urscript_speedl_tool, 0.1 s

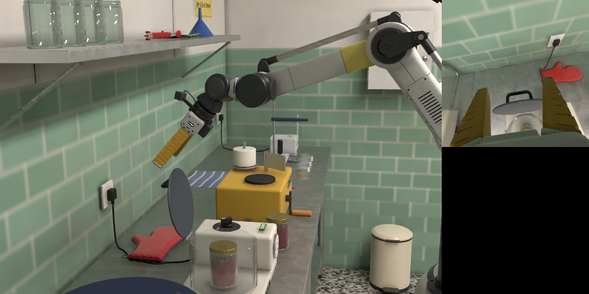R -162 357 1483, -63 77 15, 23 0 97, 111. Camera 760, 0 21 98, 100 2 0

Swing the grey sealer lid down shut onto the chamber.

speedl(in_tool([-0.016, 0.000, 0.013, 0.02, -0.27, 0.02]), a=5)
rq_move(0)
